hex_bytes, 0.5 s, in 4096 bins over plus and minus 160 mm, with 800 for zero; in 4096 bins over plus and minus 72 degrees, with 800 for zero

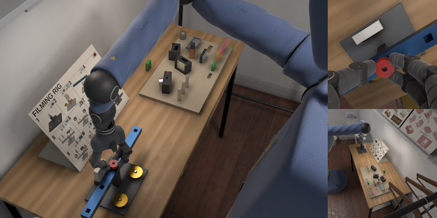R -172 1008 685, 0 100 0, 84 0 54, 18, tips 0 -20 175, 15 19 177, -15 21 177. Base. Camera 1156, 0 73 68, 100 0 0

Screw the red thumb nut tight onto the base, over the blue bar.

81080C8027FE801DABFC7800800800800800800800800800800800800
